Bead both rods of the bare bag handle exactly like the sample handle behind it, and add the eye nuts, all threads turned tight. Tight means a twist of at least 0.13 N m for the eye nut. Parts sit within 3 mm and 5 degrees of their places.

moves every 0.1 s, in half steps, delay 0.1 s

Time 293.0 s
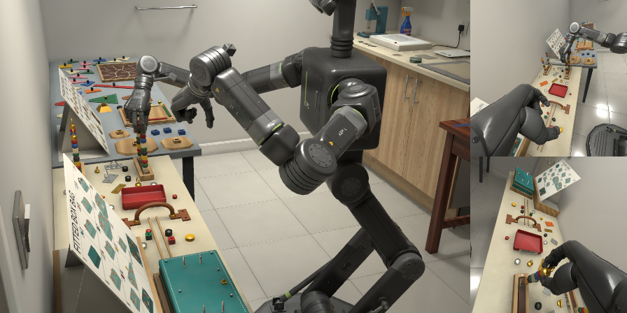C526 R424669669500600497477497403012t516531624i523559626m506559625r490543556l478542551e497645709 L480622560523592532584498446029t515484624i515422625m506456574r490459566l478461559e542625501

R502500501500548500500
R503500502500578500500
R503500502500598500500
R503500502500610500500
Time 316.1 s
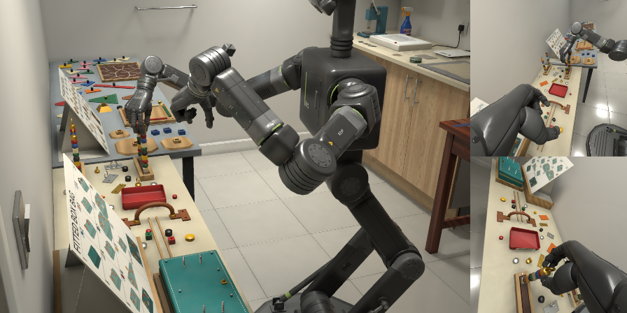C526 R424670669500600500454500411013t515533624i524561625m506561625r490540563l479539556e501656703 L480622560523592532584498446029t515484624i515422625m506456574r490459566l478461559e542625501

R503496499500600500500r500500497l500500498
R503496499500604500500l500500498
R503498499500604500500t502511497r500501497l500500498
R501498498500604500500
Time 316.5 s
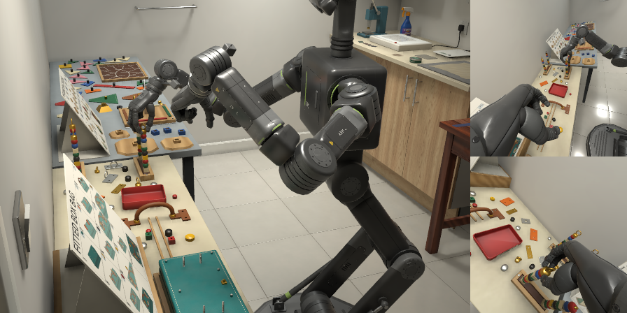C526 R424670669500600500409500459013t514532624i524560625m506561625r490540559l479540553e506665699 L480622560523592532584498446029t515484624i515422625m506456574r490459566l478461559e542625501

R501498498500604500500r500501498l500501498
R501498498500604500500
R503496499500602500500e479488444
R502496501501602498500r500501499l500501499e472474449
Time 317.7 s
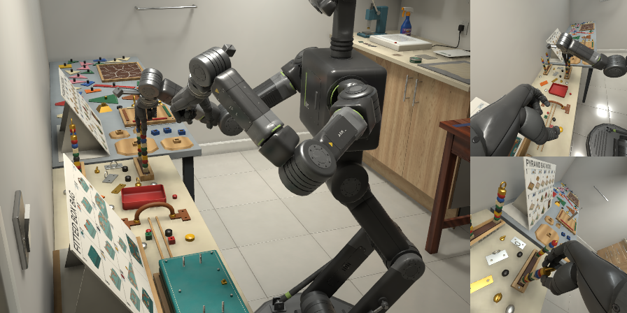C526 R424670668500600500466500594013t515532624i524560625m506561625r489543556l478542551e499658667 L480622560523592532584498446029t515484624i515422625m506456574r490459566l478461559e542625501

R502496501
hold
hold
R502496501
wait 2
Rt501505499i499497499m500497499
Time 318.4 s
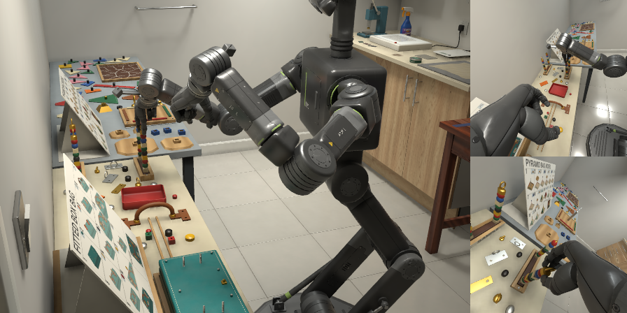C526 R424670668500600501466500594014t515532624i524561625m506561626r489543556l478542551e499658667 L480622560523592532584498446029t515484624i515422625m506456574r490459566l478461559e542625501

Rt499500500i500499500m500499500
R502496501500498500500t500499500i500501500m500501500
R502496501500494500500t500499500i500502500m500502500
R503496502500478500500t500498500i500502500m500502500
R503498502497458501500t500497500i500503500m500503500
R502500504498430499500t501496500i500505500m500506499r500500503l500499503
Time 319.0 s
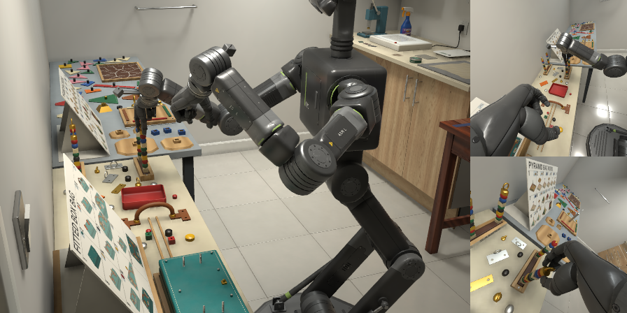C526 R424669668500600501457499590019t514530624i525564625m506564626r489543556l478542551e501660669 L480622560523592532584498446029t515484624i515422625m506456574r490459566l478461559e542625501

R502500504500410500500i499505500m500506499r500499504
R502498504500400500500i499503500m500503499r500498507l501498506
R502498504499398502500t500499500l501499503e517520600
R502498504500396500500m500499500r500501503e510504614
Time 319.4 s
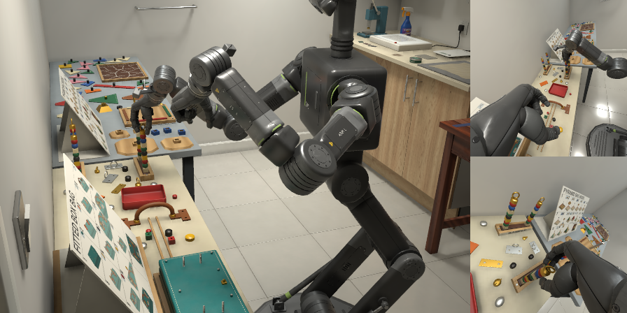C526 R424670668500600500418500557027t515526624i524569625m506569625r490541560l478540554e504667677 L480622560523592532584498446029t515484624i515422625m506456574r490459566l478461559e541625501

R503500506500396500500r500500502l500500502
R502498504498394499500r500500502
R501498503498398499500
R501498503498396499500r500500501l501500502
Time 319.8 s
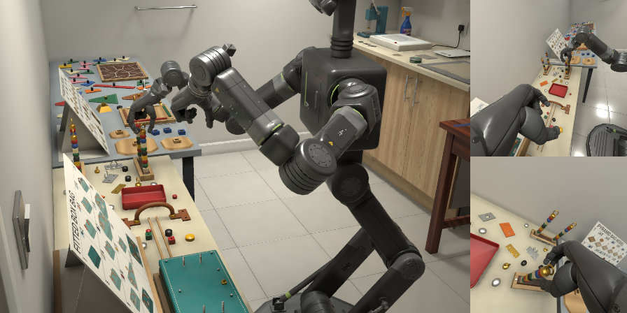C526 R424669668500600501402500481027t515526624i524568625m506568625r490541565l478539558e506666698 L480622560523592532584498446029t515484624i515422625m506456574r490459566l478461559e541625501

R501498503498398499500r500499501
R501498503498398499500
R501498503498400499500
R501496503497412501500
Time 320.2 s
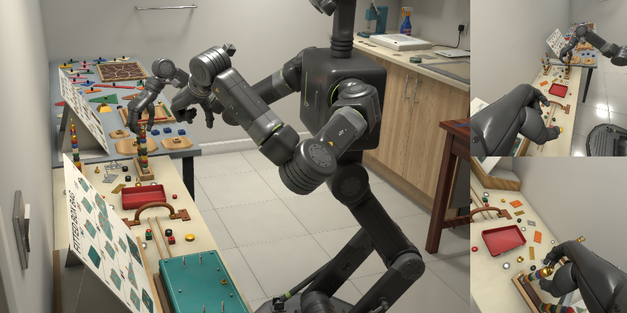C526 R424670668500600501437501422027t515526624i524568625m506568625r490540566l479539559e501657702 L480622560523592532584498446029t515484624i515422625m506456574r490459566l478461559e541625501

R502496501497430501500
R503498499499458502500
hold
R503498502500498500500
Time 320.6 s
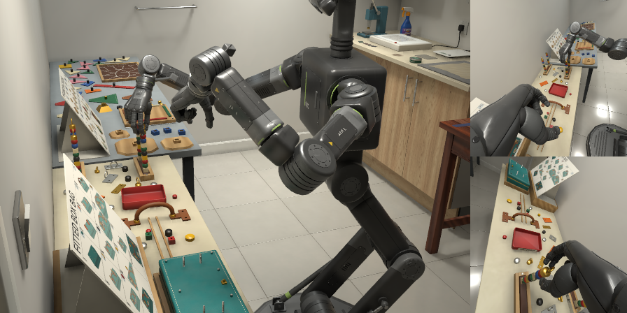C526 R424670668500600500474500404027t515526624i524568625m506568625r490540566l479539559e497651701 L480622560523592532584498446029t515484624i515422625m506456574r490459566l478461559e542625501

hold
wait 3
R502498501
hold
hold
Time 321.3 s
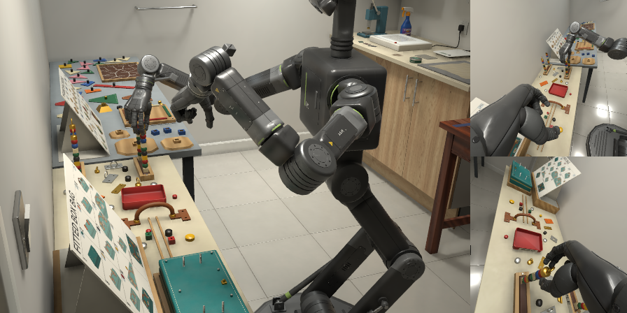C526 R424669669500600500473500404027t515526624i524568625m506568625r490540566l479539559e497651701 L480622560523592532584498446029t515484624i515422625m506456574r490459566l478461559e542625501

Rt500504500i500495500m500496500
hold
R501498503500502500500t500504500i500495500m500496500
Rt500504500i500495500m500496500
R502498501500502500500t500504500i500495500m500496500
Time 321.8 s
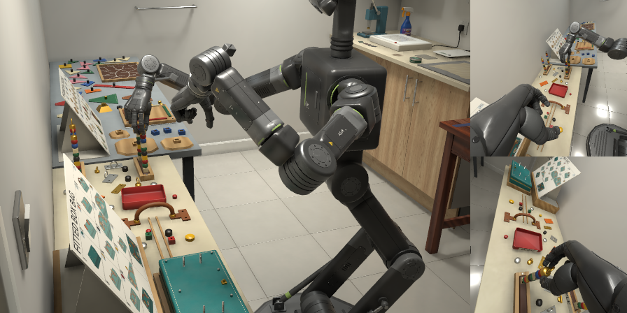C526 R424670669500600500472500404018t515530624i524563626m506564625r490540566l479539559e497651701 L480622560523592532584498446029t515484624i515422625m506456574r490459566l478461559e542625501

R503498502500502500500t500504500i500499500m500498500
Rt500503499i500498499
R503500502500506500500t501508497i499497498m500498498r500500498l500500498
R502500501500522500500t501511497i499494498m500495498r500500497
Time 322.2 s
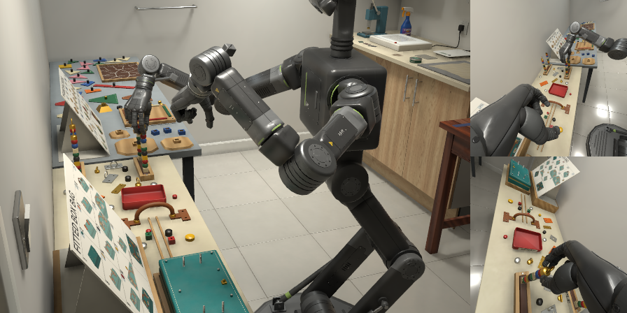C526 R424670669500600500471500404016t515531624i524562626m506563625r490540566l479539559e497651702 L480622560523592532584498446029t515484624i515422625m506456574r490459566l478461559e542625501

R502498501500542500500t501510497l501500497
R502498501500568500500r500500497
R504498500500588500500i499494498m500495498r500500497l501501498
R504498500500600500500l500500498e534552489
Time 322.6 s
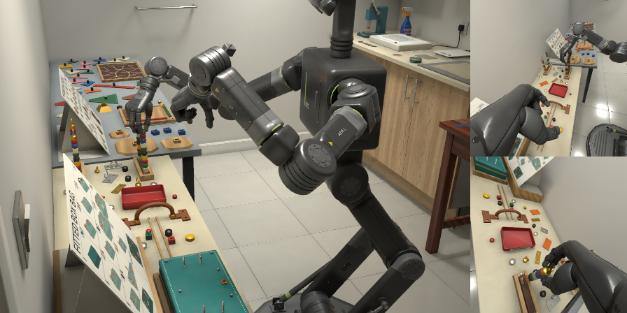C526 R424670669500600500441500419013t515533624i524561625m506563625r490540562l479539556e501656703 L480622560523592532584498446029t515484624i515422625m506456574r490459566l478461559e542625501

R503498499500604500500r500500497l500500498
R501498498500604500500
R501498498500604500500i499495499r500501497l500501498
R500498500500604500500
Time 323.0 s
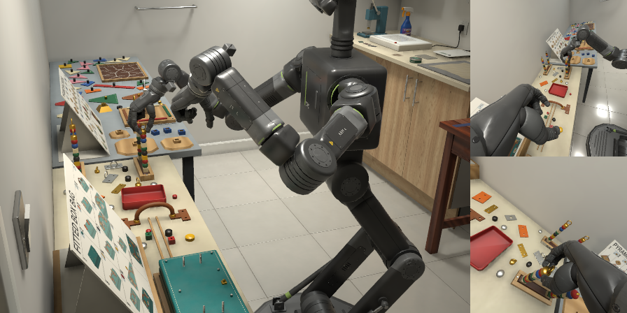C526 R424670669500600500403500477013t514533624i524560625m506562625r490540559l479540554e506665700 L480622560523592532584498446029t515484624i515422625m506456574r490459566l478461559e542625501

R503498499500602500500
R503498499501602498500t503509497r500501498l500501498e479488444
R502498501501602498500e471474446
R500498500503604499500
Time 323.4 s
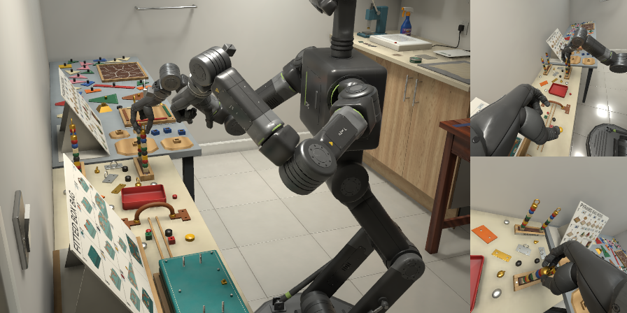C526 R424670668500600499415500552013t515533624i524561625m506562625r490541556l478541551e503665687 L480622560523592532584498446029t515484624i515422625m506456574r490459566l478461559e541625501

R500496500503602499500r500502499
R500496500500588500500e480466406
R501496503500570500500e491472400
R504500500501540498500
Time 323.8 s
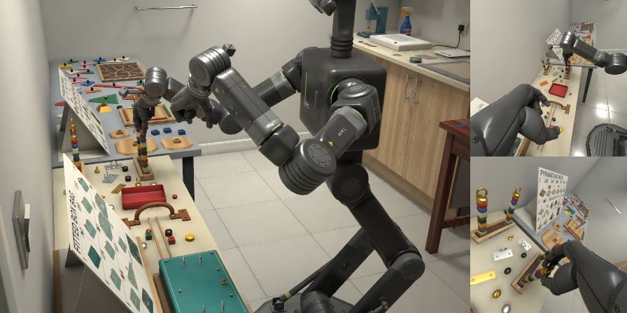C526 R424670668499600499460500592013t515533624i524561625m506562625r490543556l478542551e500659670 L480622560523592532584498446029t515484624i515422625m506456574r490459566l478461559e541625501

hold
hold
hold
hold
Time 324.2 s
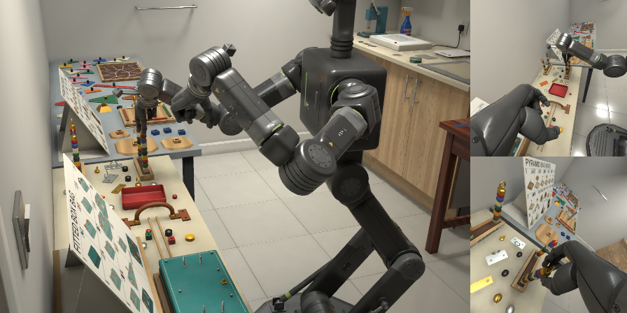C526 R424670668500600500466500594013t515533624i524561625m506562625r490543556l478542551e499658667 L480622560523592532584498446029t515484624i515422625m506456574r490459566l478461559e541625501

Rt501505499i499497499m500498499
Rt500501500i500501500m500500501
R501498503500498500500t500499500m500501500
R502498504500494500500t500499500i500502500m500502500
R502498504500478500500t500498500i500502500m500502500
R502498504497458501500t500498500i500503500m500503500
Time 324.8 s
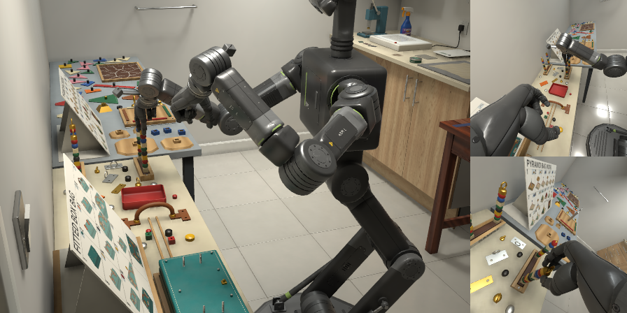C526 R424670668500600501465499593017t515531624i524562625m506563625r490543556l478542551e499658667 L480622560523592532584498446029t515484624i515422625m506456574r490459566l478461559e541625501

R502498504498430499500t500496500i500503500m500503500
R502498504500410500500t500497500i500504500r500499502l500499501
R502498504500398500500r500498504l500499504e527538566
R501498503499396502500t500499500m500501500l500499503e518520601
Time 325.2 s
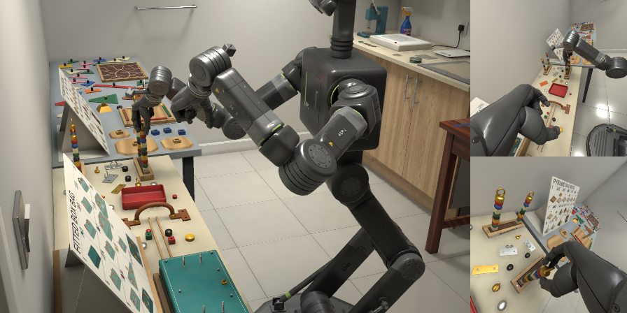C526 R424670668500600500423500564025t515527624i524567625m506567625r490542557l478541551e504667678 L480622560523592532584498446029t515484624i515422625m506456574r490459566l478461559e541625501

R501498503499394502500i499501500r500499506l501499505e513504614
R503500502498396499500t500499500
R503498502498396499500r500500504l500500503
R503498502498396499500l500500502
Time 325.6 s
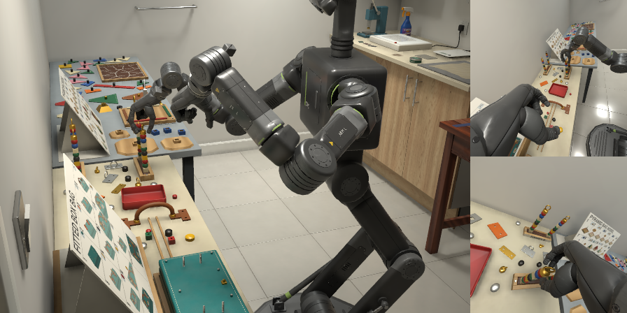C526 R424670668500600501400500507026t515526624i524568625m506568625r490541562l478540556e506667693 L480622560523592532584498446029t515484624i515422625m506456574r490459566l478461559e542625501

R502498504498394499500r500500502l501499502
R501498503498394499500l501500501
R500496504497396501500l501500501
R501498503497398501500r500499501l500500501
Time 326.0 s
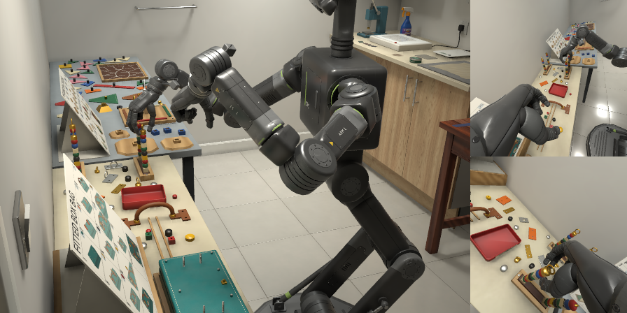C526 R424670668500600501420501440027t515526624i523568625m506568625r490541565l479539559e505662702 L480622560523592532584498446029t515484624i515422625m506456574r490459566l478461559e542625501

R501496503497412501500
R500496500500430500500
R502496501500458500500
hold
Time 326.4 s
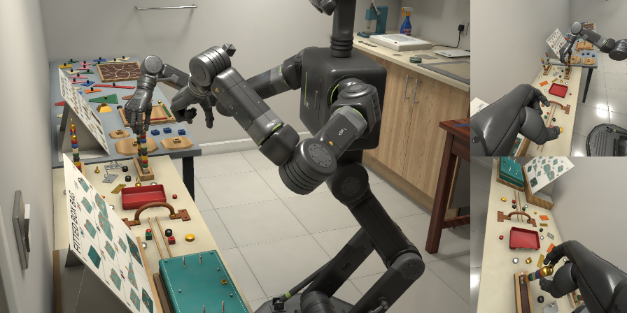C526 R424670669500600500472500404027t515526624i523568625m506568625r490540566l479539560e497650702 L480622560523592532584498446029t515484624i515422625m506456574r490459566l478461559e542625501

hold
hold
hold
Rt500504500i500495500m500495500
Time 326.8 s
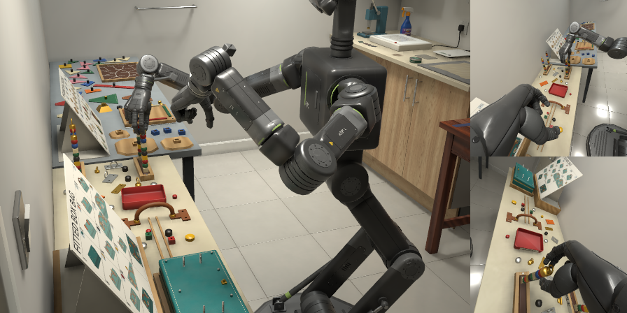C526 R424670669500600500476500403027t515526624i523568625m506568625r490540566l479539560e497649702 L480622560523592532584498446029t515484624i515422625m506456574r490459566l478461559e542625501

R503500499
R503498499500502500500i500495500m500495500
Rt500503500i500495500m500495500
R502498501500502500500t500503500i500495500m500495500
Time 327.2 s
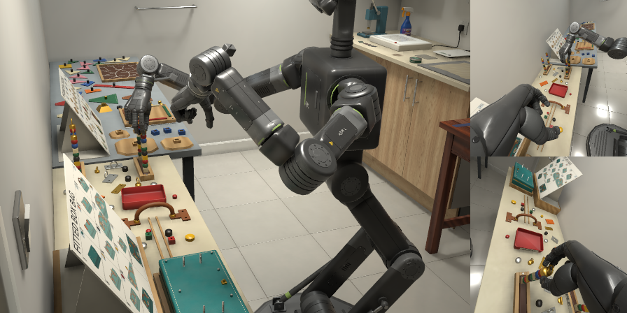C526 R424670669500600500475500403018t515530624i523563626m506563625r490540566l479539560e497650702 L480622560523592532584498446029t515484624i515422625m506456574r490459566l478461559e542625501

R503498502500502500500t500498501i500494500m500500499
Rt500502499i500498499m500498499
R502500504500506500500t501508498i499498499m500497499r500501498l500500498
R501500503500522500500t501510498m500496499r500500497l501500497
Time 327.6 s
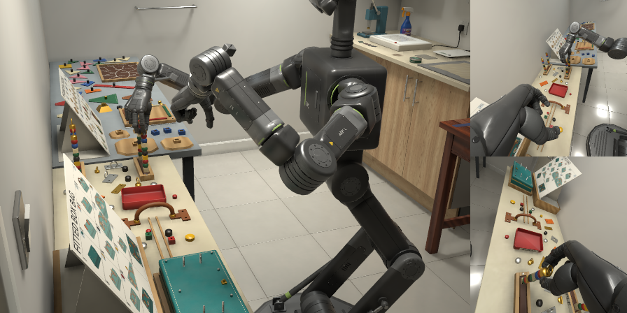C526 R424670669500600500473500404015t515530624i524560626m506561625r490540566l479539559e497650702 L480622560523592532584498446029t515484624i515422625m506456574r490459566l478461559e542625501

R502498501500544500500t501506499m500497499
R502498501500570500500t501506498i500496498m500496498r500500497l501501497
R504498500500590500500r500500497e537558500
R504500500500602500500t501507498l500500498
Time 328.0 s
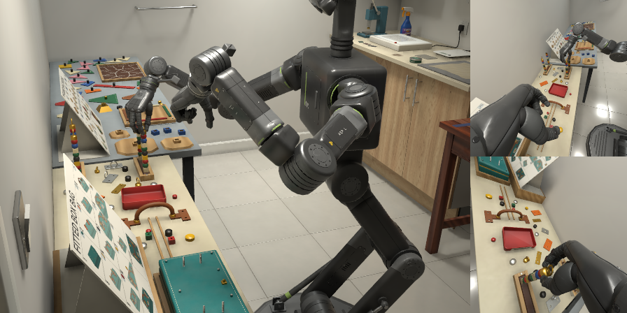C526 R424670669501600500443501418014t515531624i524560625m506561625r490540562l479540556e501656703 L480622560523592532584498446029t515484624i515422625m506456574r490459566l478461559e542625501

R503498499500606500500t501508498i499496499m500496498r500500497l500500498
R501498498500606500500t502510497l500500498
R501498498500606500500m499495498r500501497l500501498
R501498498500606500500l500501498
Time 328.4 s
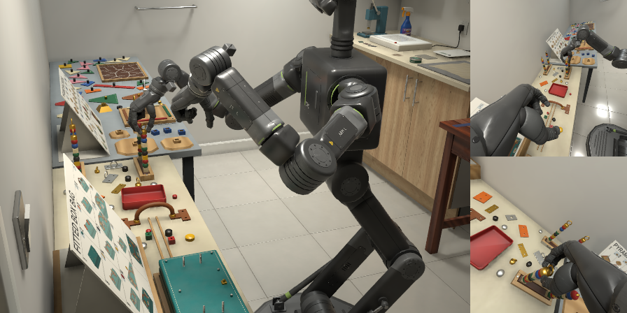C526 R424670669500600500403500475014t514531624i524560625m507561625r491540559l479540553e506665700 L480622560523592532584498446029t515484624i515422625m506456574r490459566l478461559e542625501

R501498498502606501500i499495499
R503498499503606499500t503509498r499501499l500501499
R503498499501606498500
R501498498501606498500
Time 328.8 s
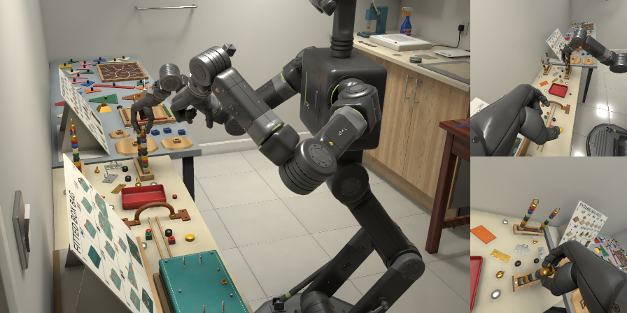C526 R424670669500600500411500546013t515532624i524560626m506560625r490541557l478541552e505666689 L480622560523592532584498446029t515484624i515422625m506456574r490459566l478461559e542625501

R501498498501602498500i498495498r500501499
R500496500501590498500e477460408
R502496501501570498500e488466405
R505498499501540498500
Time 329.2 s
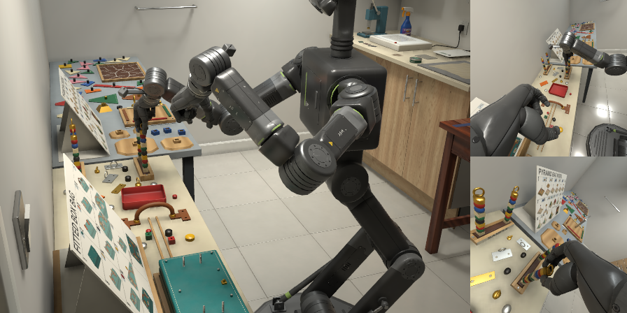C526 R424670669499600499457500590013t515532624i523560625m506560625r490542556l478542551e500660674 L480622560523592532584498446029t515484624i515422625m506456574r490459566l478461559e542625501

R504498500501516498500
hold
hold
R502498501500500500500
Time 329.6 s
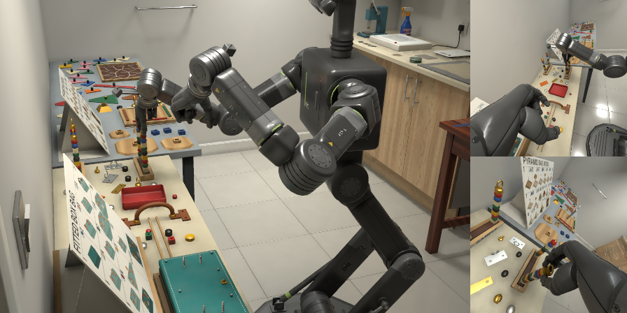C526 R424670668500600500468500595013t515532624i523561625m505560625r490542556l478542551e499658666 L480622560523592532584498446029t515484624i515422625m506456574r490459566l478461559e541625501

hold
hold
Rt501507498i499496499m500497499
R503496502500498500500t500502500i500498500m500499500
Rt500499500i500501500m500501500
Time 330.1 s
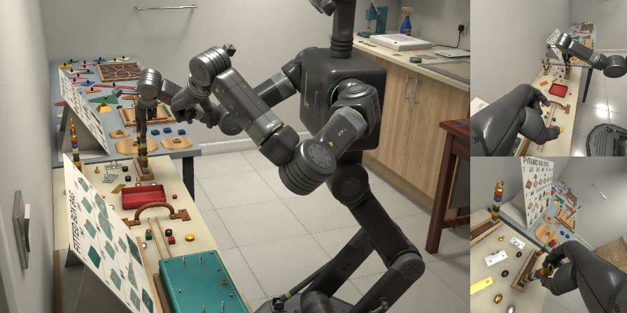C526 R424670668500600500468500595014t515532624i523561625m505560625r490542556l478542551e499657666 L480622560523592532584498446029t515484624i515422625m506456574r490459566l478461559e542625501

R502498504500494500500t500499500i500501500m500501500
R501498503500478500500t500498500i500502500m500502500e503510523
R502498501500458500500t500497500i500502500m500502500
R503498502500430500500t500496500i500504500m500504500e517536554
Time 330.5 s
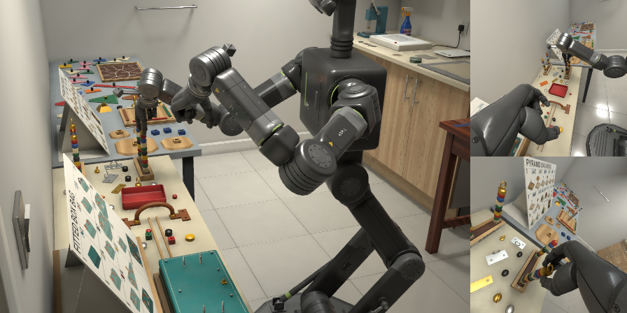C526 R424670668500600500459500591018t515530624i524563626m505562625r490542556l478542551e500660670 L480622560523592532584498446029t515484624i515422625m506456574r490459566l478461559e542625501

R503500502498408499500t500498500
R501498505500398500500m500503500r500500501e525538577
R502498504499396502500t500499500i500502500r500498503l500498504e521524588
R502498504500394500500m501502500r500498506l500499503
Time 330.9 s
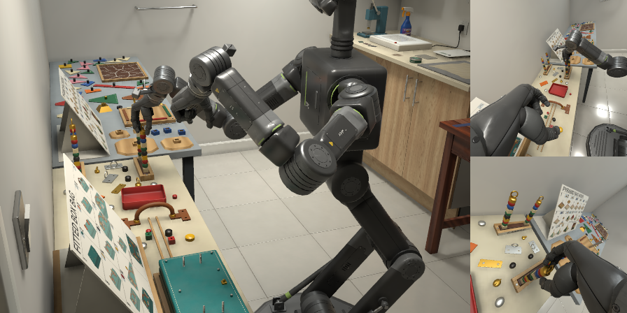C526 R424670668500600501414500552024t515527624i524567626m505566625r490542557l478541552e505667684 L480622560523592532584498446029t515484624i515422625m506456574r490459566l478461559e542625501

R502498504498392499500r500499504l501497504
R501498503498394499500r500500503l501498503
R502498504497394501500r500500502l501499503
R501498503497396501500r500500502
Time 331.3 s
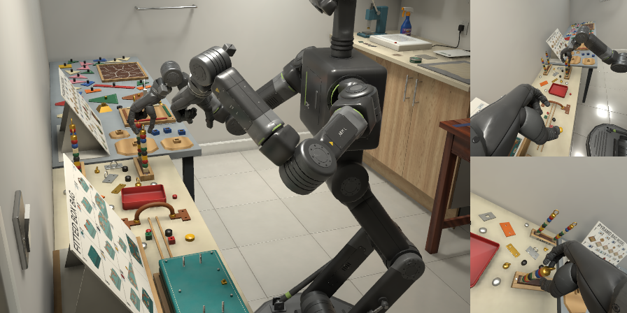C526 R424670668500600501401501490026t515526624i524568626m506568625r490540562l479538556e507667694 L480622560523592532584498446029t515484624i515422625m506456574r490459566l478461559e542625501

R501496503498394499500r500500502l500500502
R501496503498394499500r500500502
R501498503498398499500r500500502l500500501
R501498503497410501500l500501501
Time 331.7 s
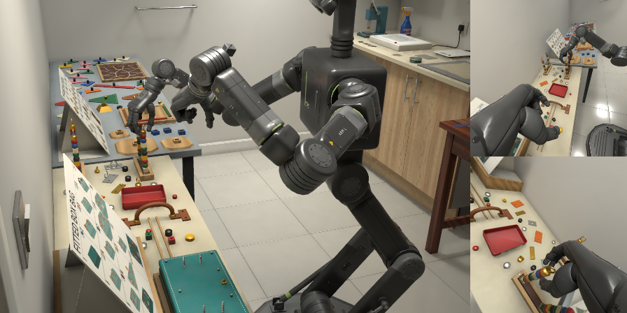C526 R424670669500600501432501427027t515526624i524568626m506568625r490540564l479538559e503660701 L480622560523592532584498446029t515484624i515422625m506456574r490459566l478461559e542625501

R501496503497430501500
R502496501499460502500
R503498499500484500500
hold
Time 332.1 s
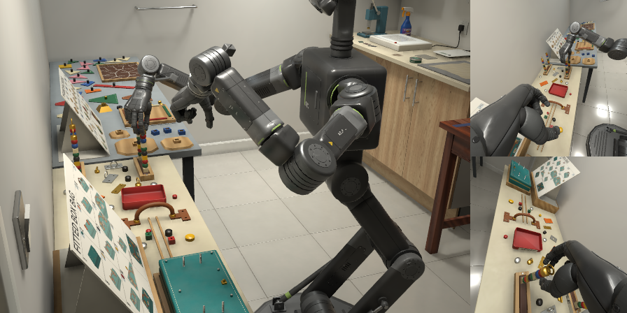C526 R424670669500600500475500403027t515526624i524568626m506568625r490540566l479539559e497650701 L480622560523592532584498446029t515484624i515422625m506456574r490459566l478461559e542625501

hold
hold
Rt500504500i500493499m500495500
hold
R502498501500502500500i500494500m500495500
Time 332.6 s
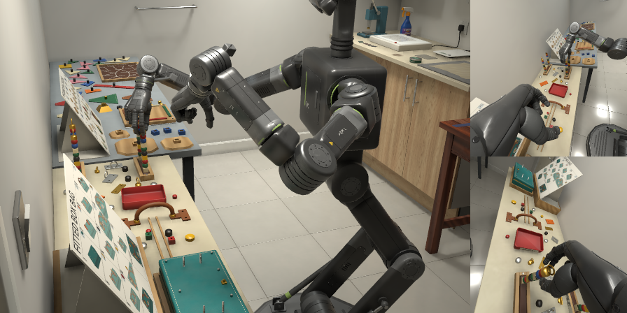C526 R424670669500600500475500403025t515527624i524567626m506567625r490540566l479539559e497650701 L480622560523592532584498446029t515484624i515422625m506456574r490459566l478461559e542625501

Rt500503500i500496500m500495500
R502498504500502500500t500503500i500495500m500495500
R502498504500502500500t500499500i500499500m500499500
R502498504500504500500t500504499i499498499m500498499l500500499
